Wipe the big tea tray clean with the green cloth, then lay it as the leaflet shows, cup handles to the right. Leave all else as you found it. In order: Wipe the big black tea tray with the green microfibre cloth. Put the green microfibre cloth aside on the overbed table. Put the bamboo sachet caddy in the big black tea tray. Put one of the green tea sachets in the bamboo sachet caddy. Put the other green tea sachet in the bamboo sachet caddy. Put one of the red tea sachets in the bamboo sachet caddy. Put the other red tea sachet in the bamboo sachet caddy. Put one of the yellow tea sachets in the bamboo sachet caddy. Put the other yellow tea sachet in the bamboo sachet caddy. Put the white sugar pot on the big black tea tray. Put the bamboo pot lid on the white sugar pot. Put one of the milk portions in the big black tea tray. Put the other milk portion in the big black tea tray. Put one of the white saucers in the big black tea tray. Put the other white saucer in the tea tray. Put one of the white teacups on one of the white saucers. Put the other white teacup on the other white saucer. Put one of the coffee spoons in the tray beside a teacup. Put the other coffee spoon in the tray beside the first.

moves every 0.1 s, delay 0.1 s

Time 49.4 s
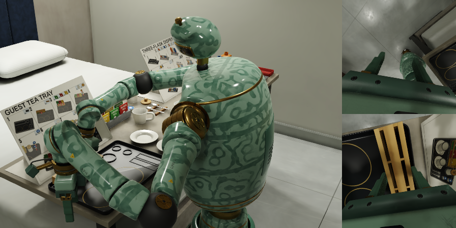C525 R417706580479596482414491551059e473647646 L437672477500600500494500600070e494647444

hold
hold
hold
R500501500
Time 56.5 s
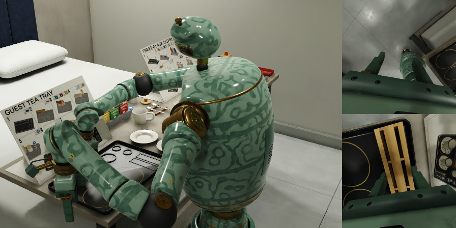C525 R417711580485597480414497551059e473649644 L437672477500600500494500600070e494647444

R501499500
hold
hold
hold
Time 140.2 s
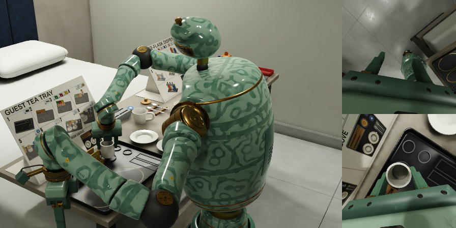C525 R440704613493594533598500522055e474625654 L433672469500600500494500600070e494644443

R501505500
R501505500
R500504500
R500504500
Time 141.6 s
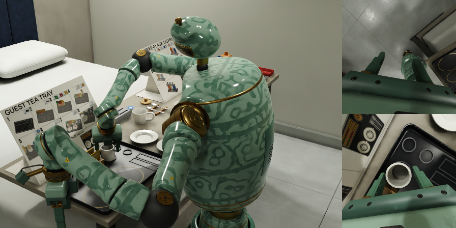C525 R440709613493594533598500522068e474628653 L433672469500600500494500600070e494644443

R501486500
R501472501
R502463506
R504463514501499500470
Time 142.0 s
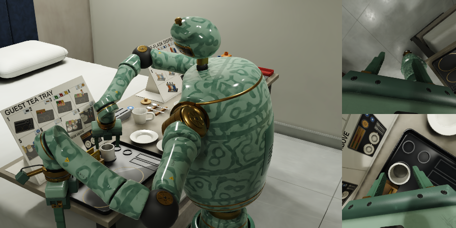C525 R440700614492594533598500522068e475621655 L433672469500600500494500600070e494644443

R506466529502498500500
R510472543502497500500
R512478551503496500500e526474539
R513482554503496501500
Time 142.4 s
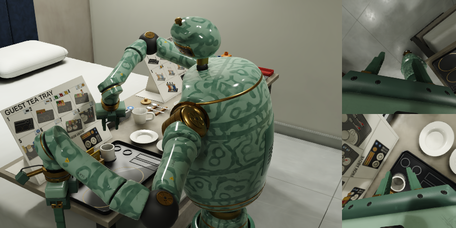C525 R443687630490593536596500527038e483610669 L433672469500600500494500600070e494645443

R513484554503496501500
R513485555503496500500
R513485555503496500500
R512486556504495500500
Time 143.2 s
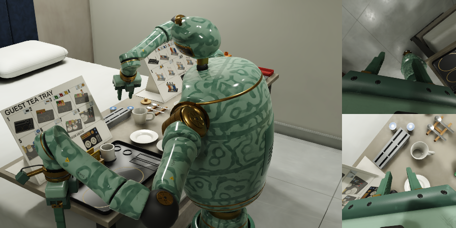C525 R453675676482590540592500539038e516603698 L433672469500600500494500600070e495645443

R513486555504496501500e543511522
R513486555503496501500e544517521
R513486556503496501500e544519518
R512486556504496501500e539521514
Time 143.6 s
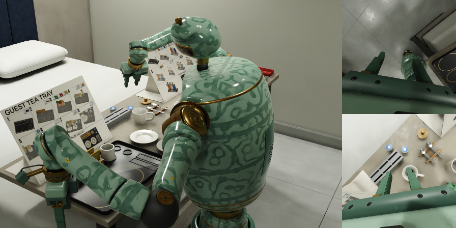C525 R458669699478588542589501545038e535609707 L433672469500600500494500600070e495644443

R512485556504496501500e537522511
R513486556503496501500
R513487556503495501500
R512490556504495502500
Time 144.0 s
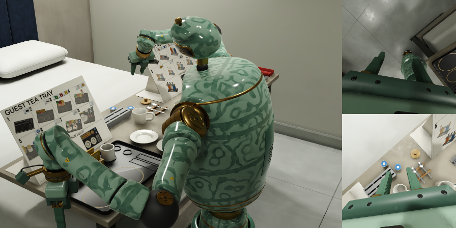C525 R463663723473586544586500551038e550617710 L433672469500600500494500600070e494645443

R512499555504496502500
R512510553503497501500
R510526544503497501500
R508541533502497501500
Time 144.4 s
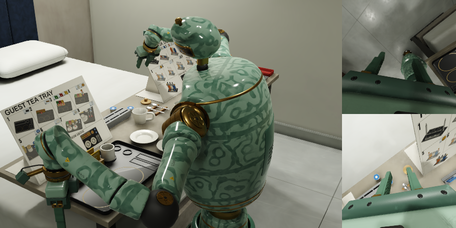C525 R468667744469583545583500556038e557624711 L433672469500600500494500600070e494645443

R505551520
R502555510
R501556503501500501500
R501553500
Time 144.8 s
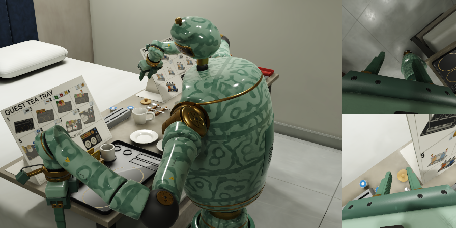C525 R469690750468583546582500557038e556629711 L433672469500600500494500600070e494645443

R501543499e493511500
R500531499
R501516500
R500505499
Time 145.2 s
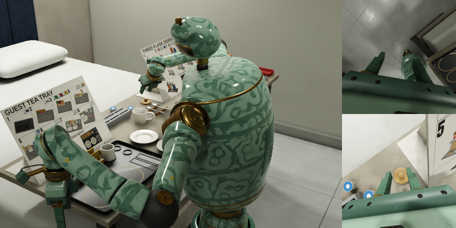C525 R469703750467583546582500557038e554632712 L433672470500600500494500600070e494644443

hold
hold
R501511501
R501522501
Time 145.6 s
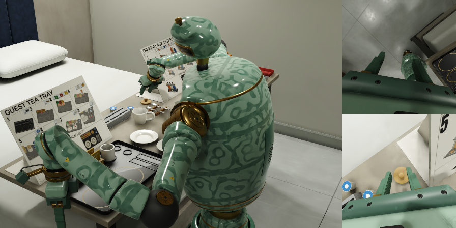C525 R469705750467583546582501557038e553633712 L433672469500600500494500600070e495644443

R500525501
R500520500
R501511499
hold
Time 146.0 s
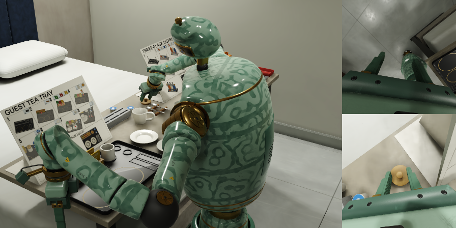C525 R469714750467583546582500557038e550635712 L433672469500600500494500600070e495644443

hold
R500499500500500500470
hold
hold
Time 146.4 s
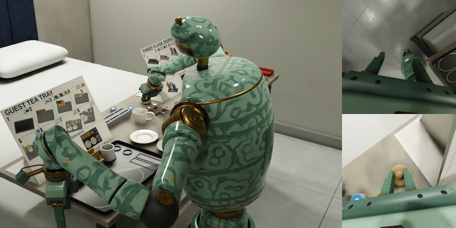C525 R469714750467583546582501557016e550635712 L433672469500600500494500600070e495644443

hold
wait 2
R500484498
R499469495500498500500
R497461483500494500500
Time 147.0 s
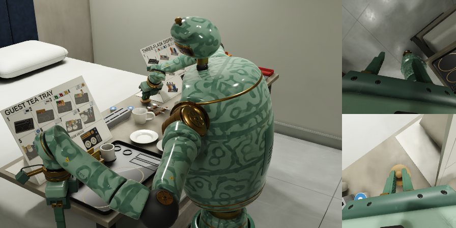C525 R469707749467583546581501558015e553633712 L433672470500600500494500600070e494644443

R493463471500491500500
R490471460500487500500
R487480452500484500500
R486489447500483499500
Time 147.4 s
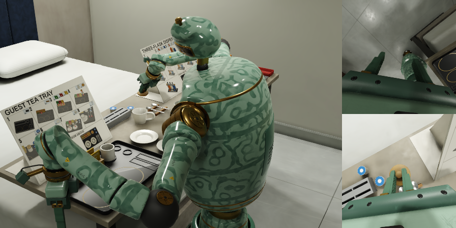C525 R465695733459582539570500572015e558632711 L433672469500600500494500600070e494644443

R486494445499482499500e495496501
R486497445499481500500e493495501
R487498445500481500500e490495501
R487499444500482500500
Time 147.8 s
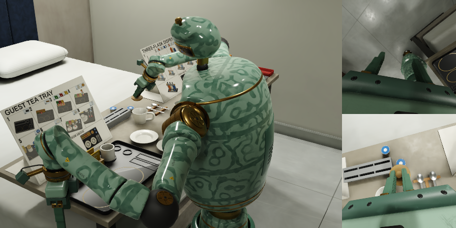C525 R459693710451582528548500588015e555630711 L433672469500600500494500600070e494645443

R487499444499482500500
R487499444499481500500
R487499444500481500500
R487499444500482500500e472491499
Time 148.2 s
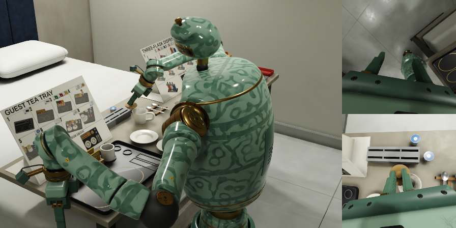C525 R454692687445583514523500597015e546629712 L433672469500600500494500600070e494645443

R488499444499482500500e470492497
R488498445499482500500e468493495
R489498445500482500500e465493493
R488498445500482500500e463493491
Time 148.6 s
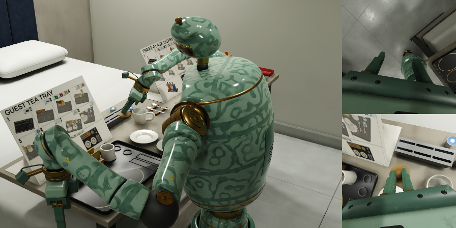C525 R449692663444583499498500600015e532625709 L433672469500600500494500600070e495644443

R488499445499482500500e462495488
R489499445499482500500e462495486
R489498445500481500500e461496483
R489499445500482500500e461497481
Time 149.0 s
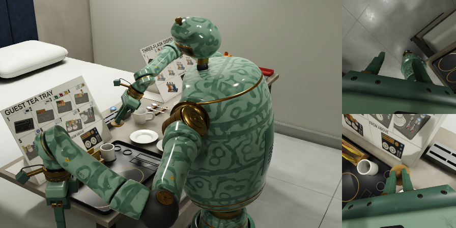C525 R444691640446583484471500596015e515623703 L433672469500600500494500600070e494644443

R489500445500482501500e462498478
R490503448499483501500e465500477
R491506452499484500500
R493510465500488500500
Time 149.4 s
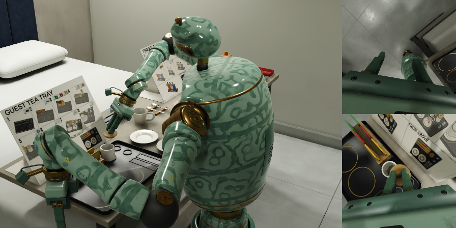C525 R440693617452583471448500586015e499623693 L433672469500600500494500600070e494645443

R496512479500493500500
R499508491
R500503497499499501500
R500499500
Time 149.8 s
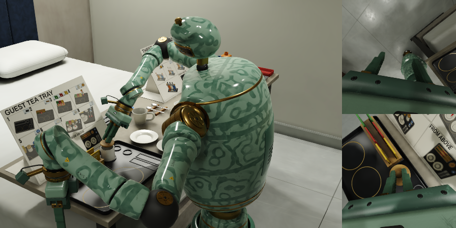C525 R439696611454582468443500582015e495626690 L433672469500600500494500600070e494644443

R500499501500500500500
hold
hold
R501500500
R500502500
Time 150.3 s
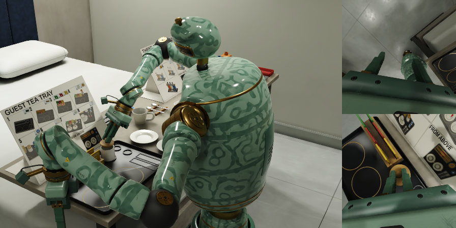C525 R439696612454582468443500582015e495626690 L433672469500600500494500600070e494645443

R500504500
R500504500
R501504500
R501505500
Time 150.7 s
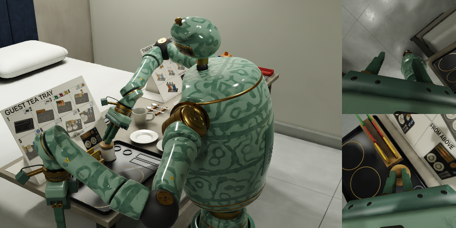C525 R439698612454583468443500582015e495627690 L433672469500600500494500600070e494645443

R500505500
R500504500
R501504500
hold
